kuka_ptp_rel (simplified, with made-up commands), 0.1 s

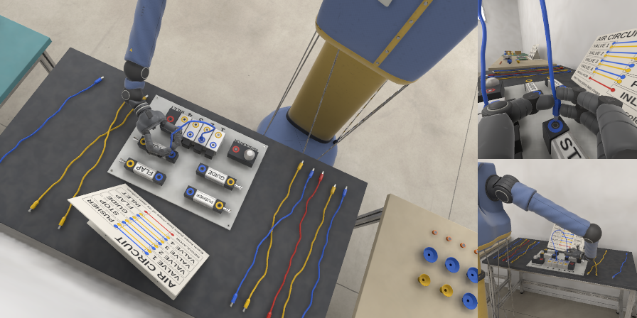R joints 34 63 -75 80 1 55 140, 708 -372 101, 32 94 -12, 94 -33 -3, 3, tips 0 -16 158, 15 5 160, -15 14 159. Torso joints 922. Base. Camera 972 -28 1251, -32 -11 -94, -57 82 10

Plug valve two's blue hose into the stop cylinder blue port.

PTP_REL {A1 -0.08, A2 -0.20, A3 0.02, A4 -0.36, A5 -0.04, A6 0.17, A7 -0.12}
GRIP(0.0)
